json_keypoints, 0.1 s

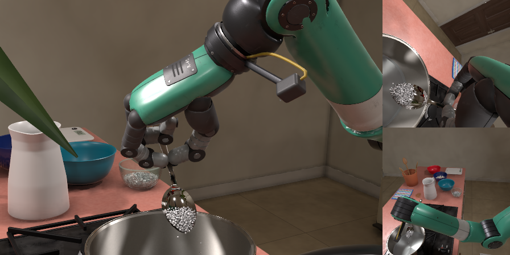R 708 -3 218, -21 -45 -87, 93 -37 -3, 0, tips 24 46 133, 28 65 135, 9 54 88. Camera 1001 580 425, -48 -85 -24, -87 49 2
{"arm": {"points": [733.1, 51.0, 322.3, 698.6, 0.3, 218.7, 717.1, -7.2, 218.1], "thumb": [24.0, 46.5, 133.1], "index": [27.7, 65.3, 135.2], "middle": [8.7, 54.0, 87.6]}}

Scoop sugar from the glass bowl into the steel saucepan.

{"arm": {"points": [738.4, 74.7, 319.8, 700.8, 8.7, 226.3, 719.4, 1.4, 226.1], "thumb": [25.0, 49.4, 131.8], "index": [27.8, 62.6, 133.7], "middle": [8.7, 54.0, 87.8]}}
